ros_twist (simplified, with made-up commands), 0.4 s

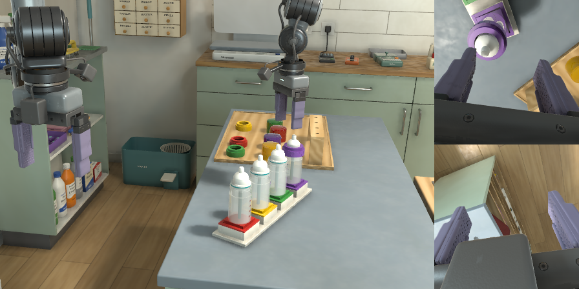R 370 -436 282, 0 0 -100, -94 -35 0, 94. L 394 250 198, 1 0 -100, -89 46 -1, 69. Base. Camera 1056 -884 605, -58 74 -35, 78 63 2

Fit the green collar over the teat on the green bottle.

right_twist: {linear: {x: 0.000, y: 0.000, z: 0.000}, angular: {x: 0.00, y: 0.00, z: 0.00}}
right_gripper: {position: 0.094}
left_twist: {linear: {x: -0.204, y: 0.089, z: -0.067}, angular: {x: -0.01, y: 0.00, z: 1.43}}
left_gripper: {position: 0.074}
cmd_vel: {linear: {x: 0.000, y: 0.000}, angular: {z: 0.000}}
